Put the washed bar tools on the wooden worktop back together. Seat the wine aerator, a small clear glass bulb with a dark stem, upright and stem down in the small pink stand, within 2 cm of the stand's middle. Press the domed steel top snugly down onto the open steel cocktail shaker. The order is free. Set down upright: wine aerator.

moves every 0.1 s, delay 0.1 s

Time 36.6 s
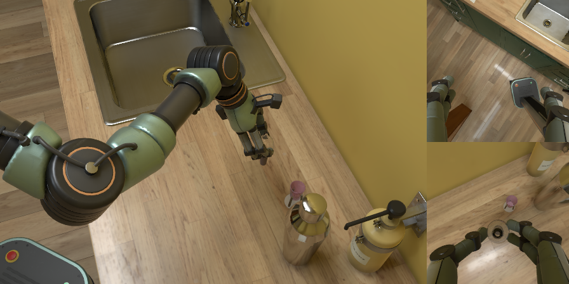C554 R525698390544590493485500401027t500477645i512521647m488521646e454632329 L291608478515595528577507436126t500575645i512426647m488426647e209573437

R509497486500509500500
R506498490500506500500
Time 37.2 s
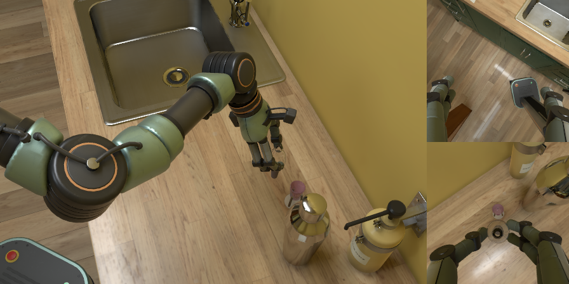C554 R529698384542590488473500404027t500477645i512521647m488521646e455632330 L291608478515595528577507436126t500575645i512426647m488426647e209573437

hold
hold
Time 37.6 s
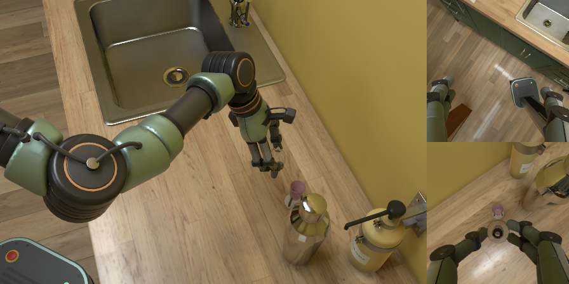C554 R529698384542590488473500404027t500477645i512521647m488521646e455632330 L291608478515595528577507436126t500575645i512426647m488426647e209573437

R516500494500500501500
R520501493
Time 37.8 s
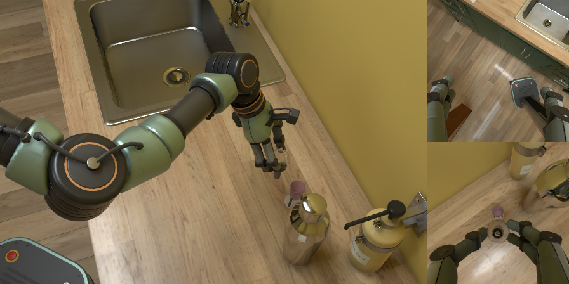C554 R532698383542590488473500404027t500477645i512521647m488521646e455633332 L291608478515595528577507436126t500575645i512426647m488426647e209573437

R522505493501500501500
R521509494
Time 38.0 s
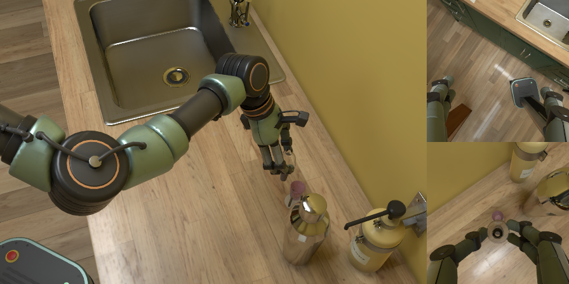C554 R536699382541590488473499404027t500477645i512521647m488521646e455635335 L291608478515595528577507436126t500575645i512426647m488426647e209573437

R514515495
R508519497500500500500
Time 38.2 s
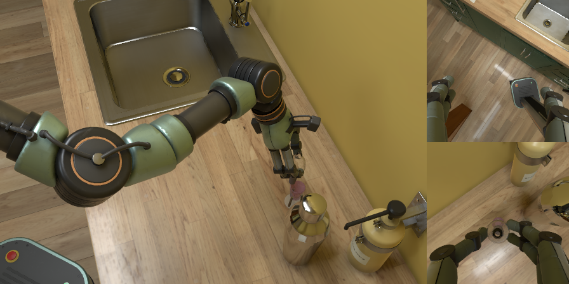C554 R541701381540591489473500404027t500477645i512521647m488521646e455637339 L291608478515595528577507436126t500575645i512426647m488426647e209573437

R502519498
R499516499
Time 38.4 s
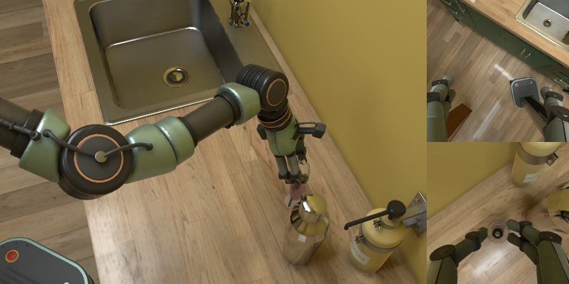C554 R542706380540591489473500404027t500477645i512521647m488521646e454639342 L291608478515595528577507436126t500575645i512426647m488426647e209573437

R498514499
R499511499
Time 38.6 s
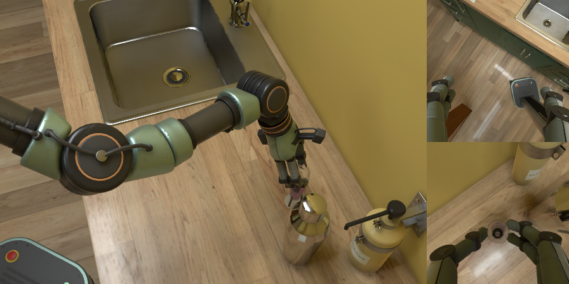C554 R542709380540591489473500404027t500477645i512521647m488521646e453641343 L291608478515595528577507436126t500575645i512426647m488426647e209573437

R499509499
R499505500
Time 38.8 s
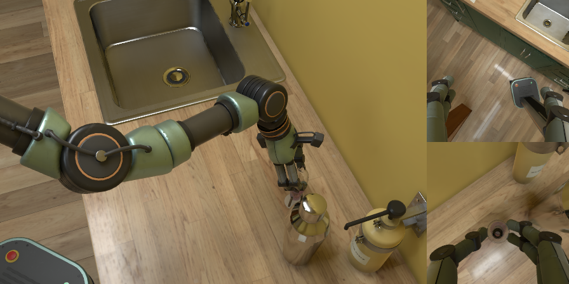C554 R542712380540591489473500404027t500477645i512521647m488521646e453642344 L291608478515595528577507436126t500575645i512426647m488426647e209573437

R499502500
hold
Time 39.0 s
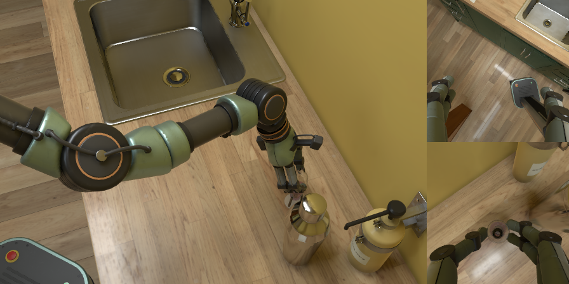C554 R542713380540591489473500404027t500477645i512521647m488521646e453642345 L291608478515595528577507436126t500575645i512426647m488426647e209573437

hold
Rt500505498i500496499m500496499
Rt500501500i500499500m500499500
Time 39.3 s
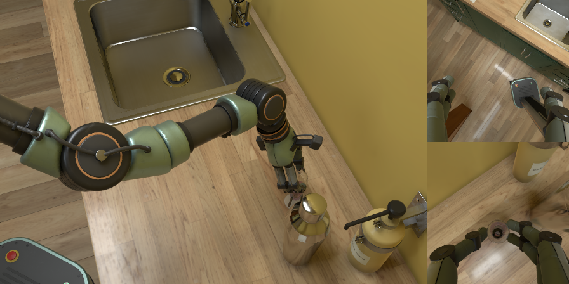C554 R542713380540591489473500404028t500476645i512521647m488521646e453642345 L291608478515595528577507436126t500575645i512426647m488426647e209573437

Rt500499500i500501500m500502500
Rt500498500i500503500m500503500
Rt500496500i500504500m500504500
Rt500492500i500509500m500508500
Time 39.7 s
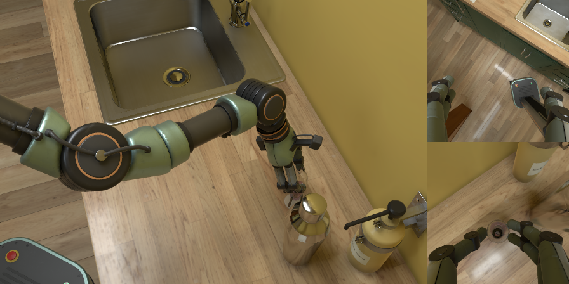C554 R542713380540591489473500404031t500475645i512523647m488524646e453642345 L291609478515595528577507436126t500575645i512426647m488426647e209573437

Rt500485500i500516500m500515500
Rt500488500i500513500
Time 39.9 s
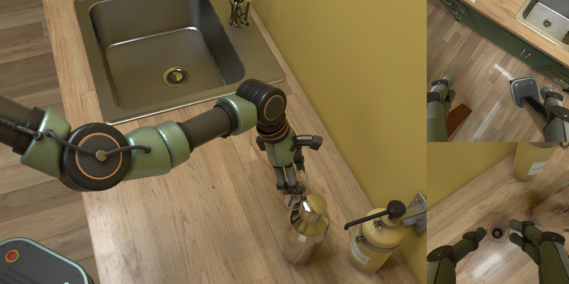C554 R542713380540591489473500404041t500470646i512528647m488528647e453642345 L291609478515595528577507436126t500575645i512426647m488426647e209573437

hold
hold
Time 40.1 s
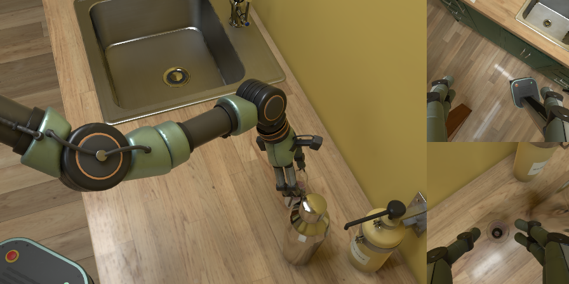C554 R542713380540591489473500404058t500461646i512537647m488537647e453642345 L291608478515595528577507436126t500575645i512426647m488426647e209573437

hold
hold
